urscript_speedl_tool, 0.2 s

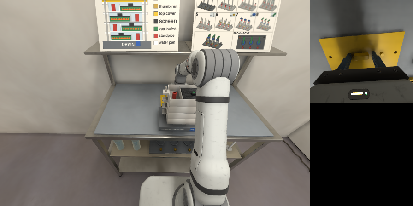R 158 539 617, 0 100 0, 100 0 -1, 62. Base. Head 1 43. Camera 572, 0 68 73, 100 0 0

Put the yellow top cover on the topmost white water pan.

speedl(in_tool([0.004, -0.003, 0.002, 0.00, 0.00, 0.00]), a=5)
rq_move(204)
set_base([0.000, 0.000, 0.00])
set_head([0.00, 0.00])
